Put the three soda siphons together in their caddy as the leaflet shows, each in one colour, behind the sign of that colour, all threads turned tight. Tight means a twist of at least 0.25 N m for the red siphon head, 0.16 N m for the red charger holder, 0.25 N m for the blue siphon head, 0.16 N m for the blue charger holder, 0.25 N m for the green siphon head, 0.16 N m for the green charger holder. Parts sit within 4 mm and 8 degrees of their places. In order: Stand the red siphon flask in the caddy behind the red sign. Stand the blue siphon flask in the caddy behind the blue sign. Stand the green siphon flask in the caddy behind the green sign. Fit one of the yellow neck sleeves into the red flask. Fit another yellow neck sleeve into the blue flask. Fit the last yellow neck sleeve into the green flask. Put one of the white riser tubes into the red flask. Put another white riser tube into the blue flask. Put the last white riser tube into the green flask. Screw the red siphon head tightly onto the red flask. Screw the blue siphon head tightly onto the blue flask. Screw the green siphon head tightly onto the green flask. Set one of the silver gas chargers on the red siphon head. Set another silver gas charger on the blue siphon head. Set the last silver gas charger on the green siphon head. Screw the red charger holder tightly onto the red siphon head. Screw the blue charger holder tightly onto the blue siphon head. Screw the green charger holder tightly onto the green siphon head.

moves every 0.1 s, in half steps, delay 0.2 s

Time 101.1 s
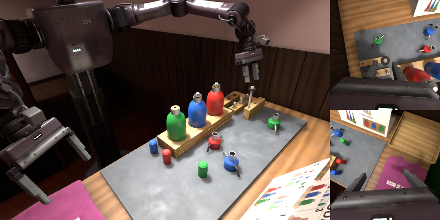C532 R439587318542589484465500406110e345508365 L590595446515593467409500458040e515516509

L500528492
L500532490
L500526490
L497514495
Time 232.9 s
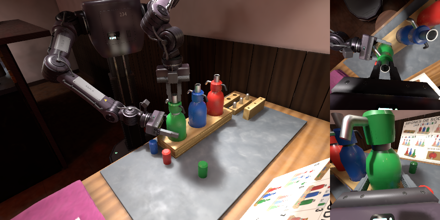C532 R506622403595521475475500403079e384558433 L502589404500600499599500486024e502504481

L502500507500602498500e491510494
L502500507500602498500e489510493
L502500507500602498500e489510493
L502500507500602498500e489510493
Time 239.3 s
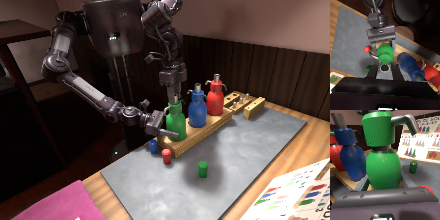C532 R506622403595521475475500403079e384558433 L502590404500600500549500587036e503512479

hold
hold
hold
hold
hold
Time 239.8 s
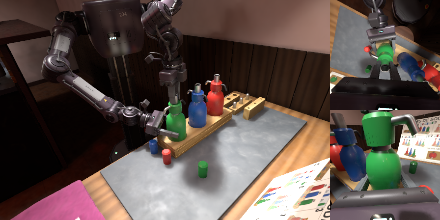C532 R506622403595521475475500403079e384558433 L502590404500600500549500587024e502512478

L500500508500544500500
L500500508500590500500
L500500508500604500500
L500500508500604500500e488482499
L501500506500604498500e487478501
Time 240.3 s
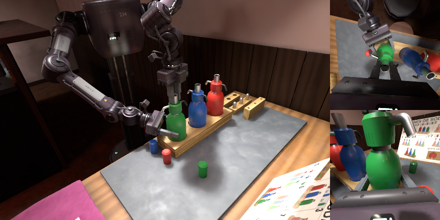C532 R506622403595521475475500403079e384558433 L502590404500600500568500573024e503510479

L500500508500604498500
L502500509500604498500e488496497
L502500507500604498500e489504495
L502500507500604498500e485506492
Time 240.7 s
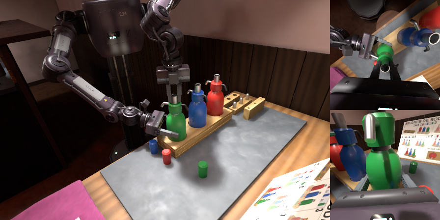C532 R506622403595521475475500403079e384558433 L502590404500600499600500492024e503505480

L502500507500604498500e491506496
L502500507500604498500e489510493
L502500507500604498500e489510493
L502500507500604498500e491506496
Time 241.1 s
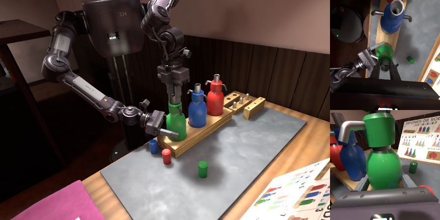C532 R506622403595521475475500403079e384558433 L502590404499600500571500429024e503504481

L502500507500604498500e491506496
L503500505500604498500e491512494
L503500505500604498500e493514494
L503500505500604500500e491512494
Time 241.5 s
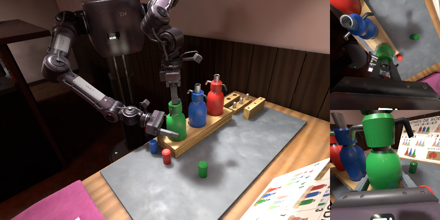C532 R506622403595521475475500403079e384558433 L502590404500600500488500401024e502504481

L503500505500604500500e493508496
L501500506500604500500e493506496
L501500506500604498500e491512494
L501500504500604500500e493512494
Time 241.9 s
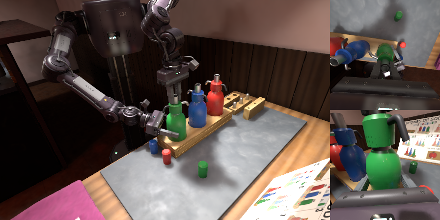C532 R506622403595521475475500403079e384558433 L502590404500600500420500440024e502504480

L501500504500604500500e493506496
L501500504500604500500e493506496
L501500504500604500500e491508496
L501500504500604498500e493510496
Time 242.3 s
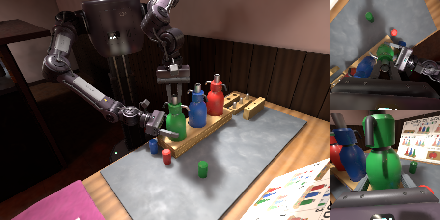C532 R506622403595521475475500403079e384558433 L502590404500600500401500515024e502504480

L499500506500604498500e491512494
L501500506500604500500e493508494
L501500504500602500500
L499500506500586500500e490498498
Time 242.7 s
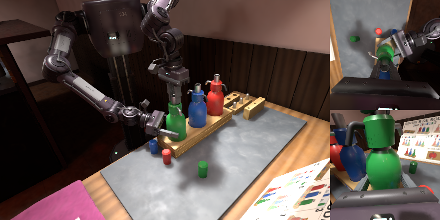C532 R506622403595520475475500403079e384559433 L502590404500600500442500582024e502504480

L499500506500562500512
L501500506500534500500
hold
hold
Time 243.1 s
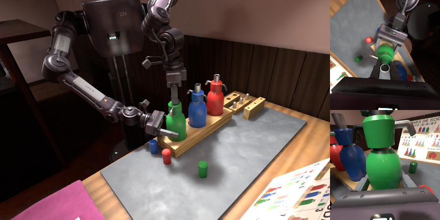C532 R506622403595520475475500403079e384558433 L502590404500600500503500600024e502502481

L499498504500492500532
L500498502500454500500
L499498504500412500500
L499500504500394500500
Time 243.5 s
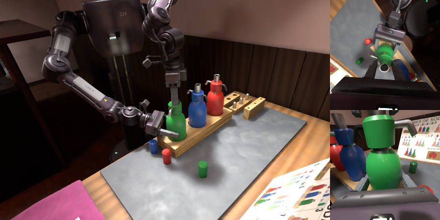C532 R506622403595520475475500403079e384558433 L502591404500600500506500600050e502502481

L501500504500392500500
L501498506500394500500
L499498506500394500500e495520495
L499500506500392500500e491510496
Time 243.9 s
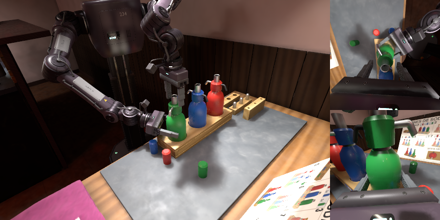C532 R506622403595521475475500403079e384558433 L502591404500600500437500577068e503507480

L501500506500392500500e491506496
L501498506500392500500e493506496
L501498506500392500500e493506496
L499500506500392500500e491508496
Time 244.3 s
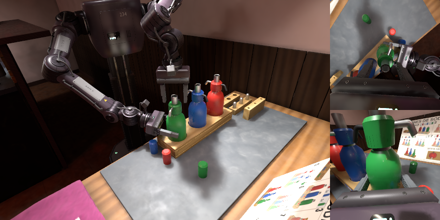C532 R506622403595521475475500403079e384558433 L502591404500600500400500506068e503509479

L499500504500392500500e491508496
L499500506500394500500
L501498506500394500500e493506496
L501500506500392500500e492500498
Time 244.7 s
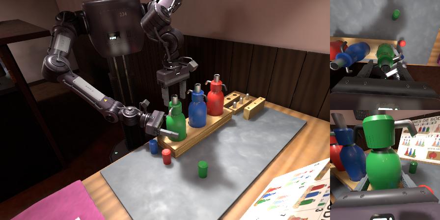C532 R506622403595521475475500403079e384558433 L502591404500600500428500430068e503509479

L501498506500392498500e487506495
L499500506500392500500e489512493
L499500506500396500500e493510496
L501500506500412500500e491506496
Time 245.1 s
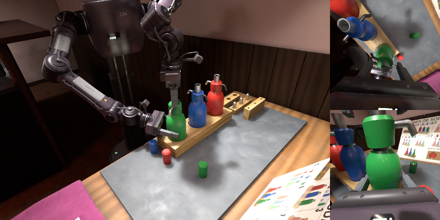C532 R506622403595521475475500403079e384558433 L502590404500600500503500400068e503509479

L499498504500436500500
L499498506500466500500
L501500506500488500500
L501500506
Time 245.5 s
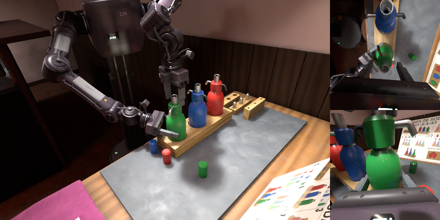C532 R506622403595521475475500403079e384558433 L502590404500600500564500423068e502509479

hold
L499502506
L501514506
L501530506
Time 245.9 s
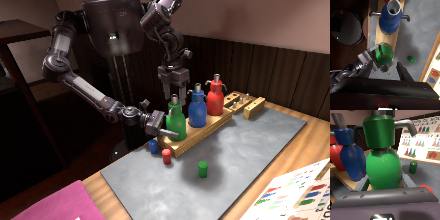C532 R506622403595521475475500403079e384558433 L502591404500600500568500426068e503510479

L501536506
L499532506
L499520506
hold
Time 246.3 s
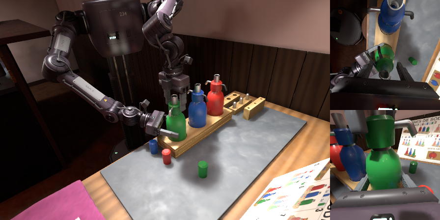C532 R506622403595521475475500403079e384558433 L502597404500600500568500426068e503513478

hold
L501498506500500500475
hold
hold
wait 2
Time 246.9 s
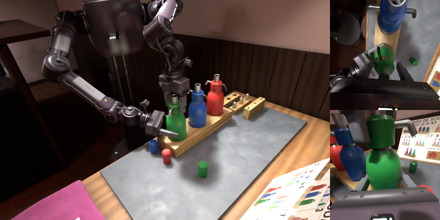C532 R506622403595521475475500403079e384558433 L502599404500600500567500426068e503514478

hold
L501500504498508500500
L501500504498544500500
L501500504500580500500
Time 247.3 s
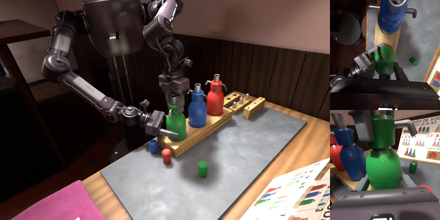C532 R506622403595521475475500403079e384558433 L502599404500600500567500426050e503514478

L499500504500596500490
L499500506498600500500
L499500506500602500500e492500498
L501500506500600500500e491508496
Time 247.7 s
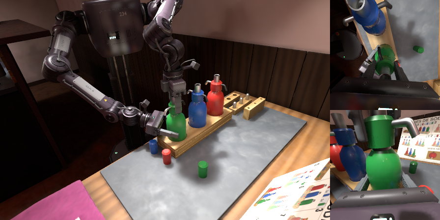C532 R506622403595521475475500403079e384558433 L502599404500600500522500403050e503511479

L501500506500600500500e493508496
L501500506500596500500e495508497
L501500506500580500500e495508497
L500500508500562500500e495508497
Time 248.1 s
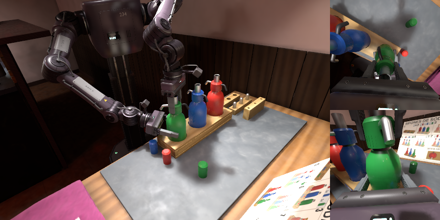C532 R506622403595521475475500403079e384558433 L502599404500600500447500415049e503510479

L501500506500552500500e495508497
L501500506500550500500e491514494
L501500506500552500500
L501500506500552498500e493508496
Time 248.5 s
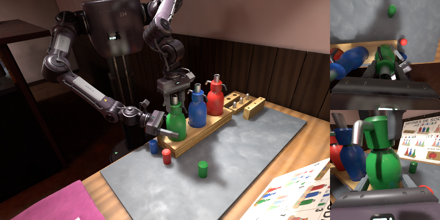C532 R506622403595521475475500403079e384558433 L502599404500600500412500453049e503510479

L501498506500534500500
L501500506500514500500
hold
hold
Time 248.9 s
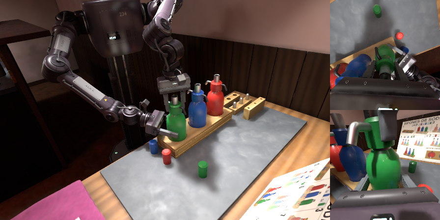C532 R506622403594521474473500404078e384558433 L502599404500600500402500482050e504510479

L501498504
hold
R500498502500500500500
hold
hold
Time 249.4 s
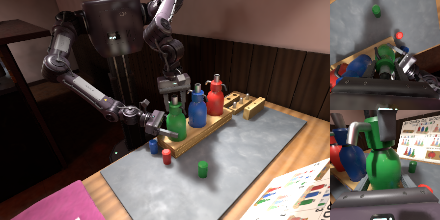C532 R506622403594521474473500404078e384558433 L502599404500600500401500483050e504510479

hold
R500498502500500500500
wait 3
R500498502500500500526 L501500504500500500519
hold
hold
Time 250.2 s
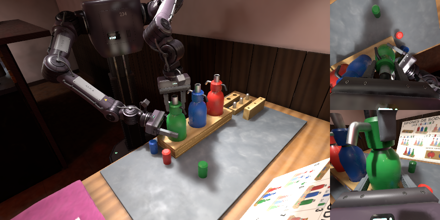C532 R506622403594521473472500404078e384558433 L502599404500600500401500484050e504510479

hold
hold
hold
R497496505500498500500 L499492506
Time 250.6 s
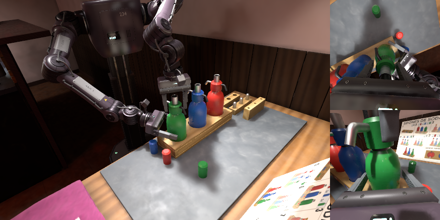C532 R506622402594521473472500404104e384558433 L502599404500600500401500484069e504510479

R484494508498496500500 L499472506
R466490512498496500500 L499450506
R447486516 L499428506
R434484519 L502418507500498500474
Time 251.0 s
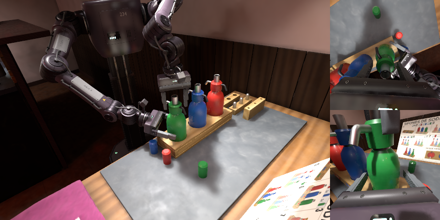C532 R503622403594521474474500403104e382558433 L502595404500600500401500484069e504509479

R435484521 L516432512500490500500
R446486518 L534456521500482500500
R470490515 L562474534500480500500
R491494512 L584486543500480500500
